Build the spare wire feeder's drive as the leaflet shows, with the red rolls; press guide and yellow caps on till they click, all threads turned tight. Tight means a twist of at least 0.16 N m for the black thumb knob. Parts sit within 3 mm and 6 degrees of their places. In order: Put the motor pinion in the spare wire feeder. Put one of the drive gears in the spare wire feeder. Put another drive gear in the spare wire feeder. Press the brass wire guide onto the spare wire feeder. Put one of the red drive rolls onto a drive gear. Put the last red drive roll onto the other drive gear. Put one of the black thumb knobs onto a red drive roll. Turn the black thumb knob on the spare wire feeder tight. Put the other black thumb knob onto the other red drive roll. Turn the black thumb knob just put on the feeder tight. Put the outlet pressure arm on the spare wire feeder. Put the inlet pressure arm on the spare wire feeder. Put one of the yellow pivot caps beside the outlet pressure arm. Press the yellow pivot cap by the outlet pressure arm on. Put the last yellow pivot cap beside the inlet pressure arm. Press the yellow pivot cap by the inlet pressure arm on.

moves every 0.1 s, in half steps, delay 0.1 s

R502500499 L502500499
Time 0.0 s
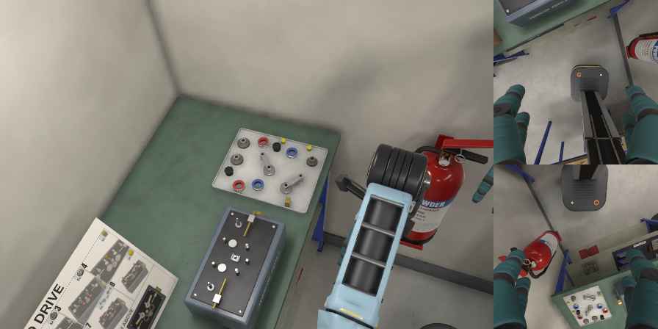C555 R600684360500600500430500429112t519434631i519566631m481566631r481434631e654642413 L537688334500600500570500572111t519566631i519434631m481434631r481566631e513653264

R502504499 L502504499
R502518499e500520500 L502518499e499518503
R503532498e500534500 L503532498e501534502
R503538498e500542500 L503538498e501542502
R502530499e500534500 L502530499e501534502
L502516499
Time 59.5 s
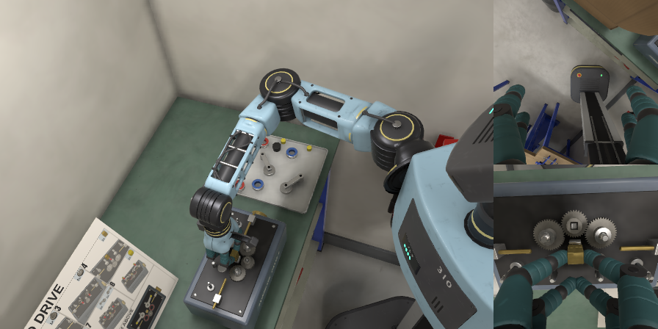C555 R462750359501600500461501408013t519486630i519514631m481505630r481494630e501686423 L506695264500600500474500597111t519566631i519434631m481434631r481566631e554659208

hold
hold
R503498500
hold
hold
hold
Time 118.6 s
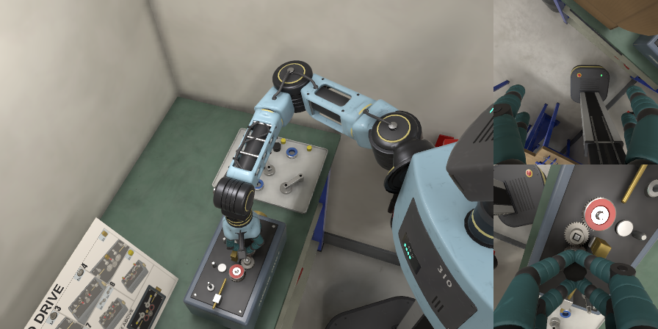C555 R473748363500600500401500513000t519494630i519505631m481506631r481495631e508687431 L506694264500600500474500597111t519566631i519434631m481434631r481566631e554659208

R501498499500646500500
R501498499500646500500e499500499
R501500499500646500500
R501500499500646500500
R501500499501646501500
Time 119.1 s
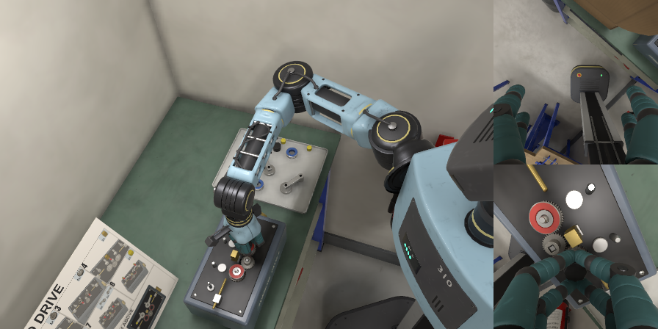C555 R473748363500600500448501585000t519494630i519505631m481506631r481495631e509688431 L506694265500600500474500597111t519566631i519434631m481434631r481566631e554659208

R501498499500622500500
R501498499500582500500
hold
hold
hold
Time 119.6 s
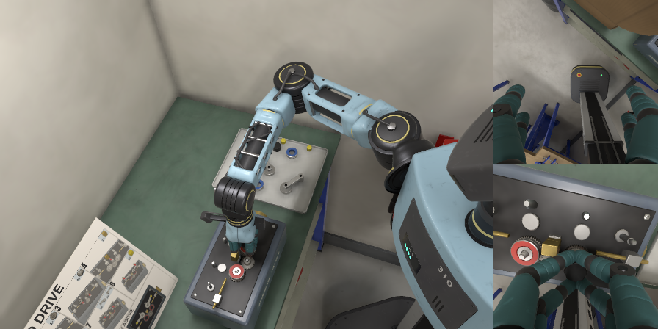C555 R473748363500600499519501598000t519494630i519505631m481506631r481495631e509689431 L506694265500600500474500597111t519566631i519434631m481434631r481566631e554659208

hold
hold
R501492499t500507497i500490495m500489495r500510495
R501484499500496500500t500501499i500497498m500496498r500503498
R501478499500484500500t500495500i500506500m500505500r500494500
R501478499500464500500t500492500i500508500m500508500r500492500
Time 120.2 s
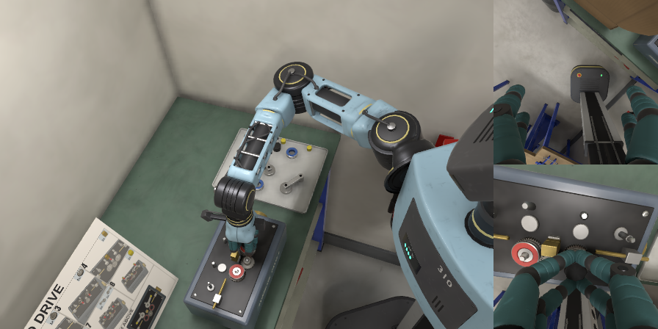C555 R473747363500600499520501598000t519493630i519506631m481507631r481494631e509688431 L506695264500600500474500597111t519566631i519434631m481434631r481566631e554659208

R501484499501428501500t500494501
R503492500500392500500e496490498
R503496500500368500500
R501498501500356500500
R501498501500352500500
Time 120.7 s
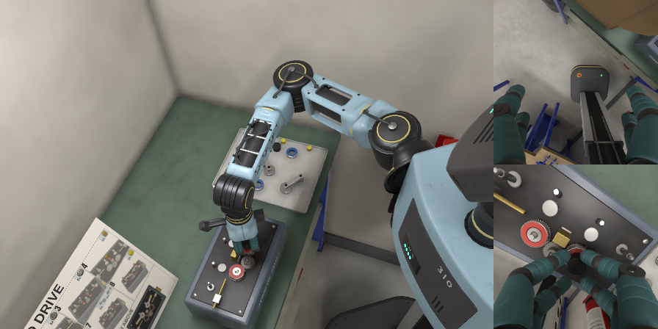C555 R473745363500600500471500596011t519486631i519513631m481514631r481487631e509687431 L506695264500600500474500597111t519566631i519434631m481434631r481566631e554659208

R501500501500352500500
R503500500500352500500
R503500500500352500500
R501498499500350500500e497492500
R501498499500350500500
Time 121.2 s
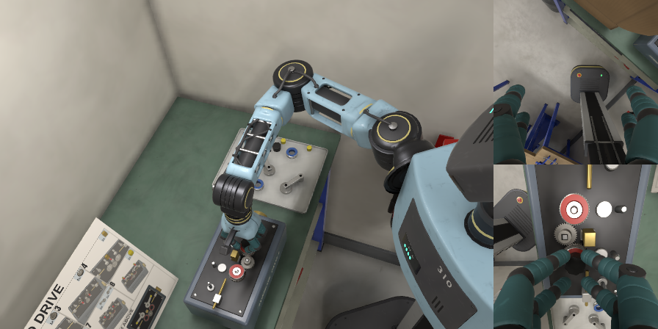C555 R473745363500600500402500518011t519486631i519514631m481514631r481486631e508687431 L506694264500600500474500597111t519566631i519434631m481434631r481566631e554659208

R501498499500350500500
R503498500500352500500
R503500500500352500500
R503500500500352500500
R503500500500350500500
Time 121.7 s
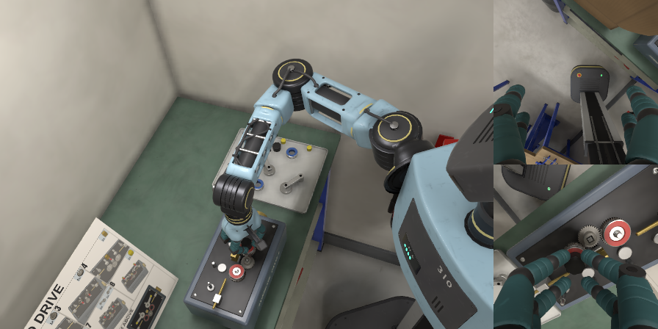C555 R473745363500600500432500427011t519486631i519514631m481514631r481486631e508686431 L506695264500600500474500597111t519566631i519434631m481434631r481566631e554659208

R503498500500350500500
R503498500500350500500e497496497
R503498500500352500500
R501498499500352500500
R503500500500352500500
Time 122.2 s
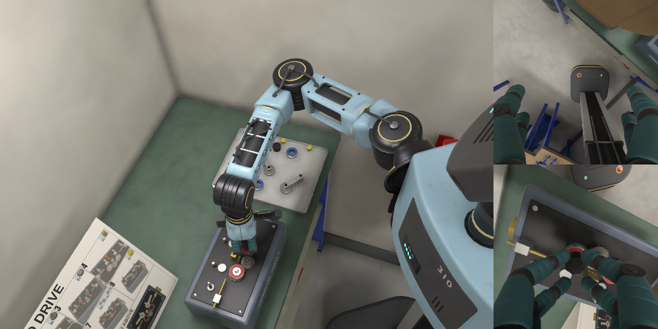C555 R473745363500600500526500403011t519486631i519514631m481514631r481486631e508686431 L506694264500600500474500597111t519566631i519434631m481434631r481566631e554658208

R500500500500350500500
R501500501500350500500e497492500
R503498500500350500500
R503498500500352500500
R503498500500352500500
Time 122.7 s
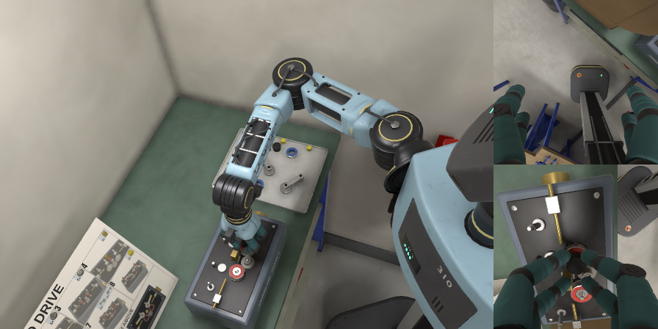C555 R473745363500600500595500470011t519486631i519514631m481514631r481486631e508685431 L506695264500600500474500597111t519566631i519434631m481434631r481566631e554659208

R503498500500352500500
R501498499499350501500
R501500499499356501500
R501506499499380501500
R503514500500412500500
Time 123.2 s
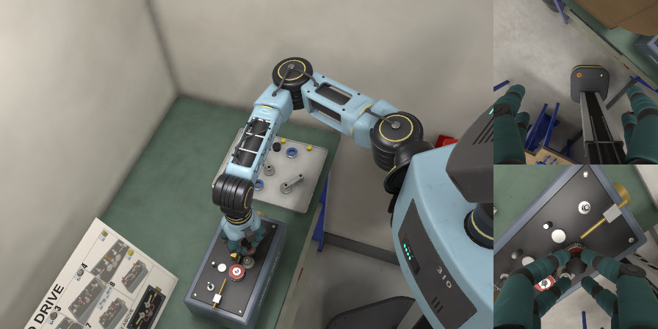C555 R473745363500600500577500564011t519486631i519514631m481514631r481486631e508685431 L506694264500600500474500597111t519566631i519434631m481434631r481566631e554659208

R503518500500448500500
R501516499500474500500
R501510499
hold
hold
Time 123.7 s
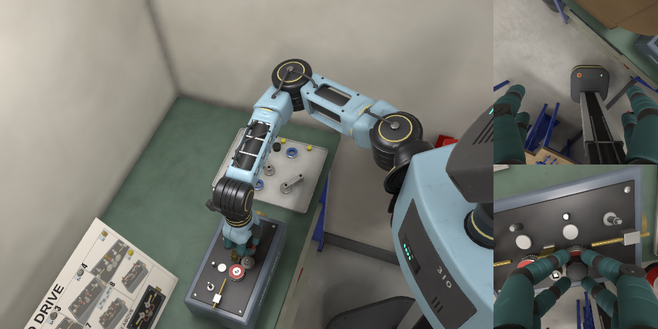C555 R473748363501600500554500584011t519486631i519514631m481514631r481486631e508686431 L506695264500600500474500597111t519566631i519434631m481434631r481566631e554659208

R503500500
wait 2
Rt500506500i500495500m500495500r500504500
hold
Rt500506500m500495500r500504500
Rt500506500i500495500m500495500r500504500
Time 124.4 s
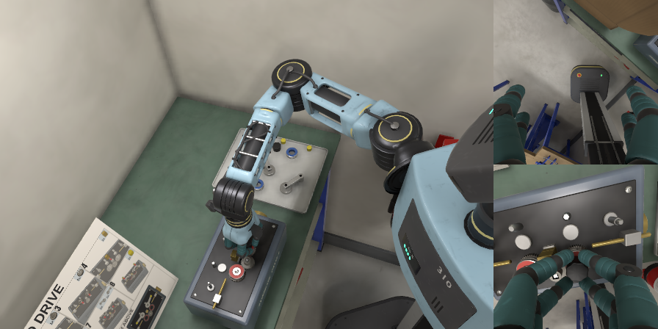C555 R473748363500600500554500584002t519492631i519510631m481511631r481490631e508686431 L506694264500600500474500597111t519566631i519434631m481434631r481566631e554659208

R503498500500522500500i500495500m500494500r500504500e497494497
R501500499500564500500i500495500m500494500r500504501
R501500499500606500500t500502499i500498499m500497499r500502500
R501500499501632501500t500506497i500493497m500493497r500505498
R503500500501642501500t500507497i500491496m500490496r500507497
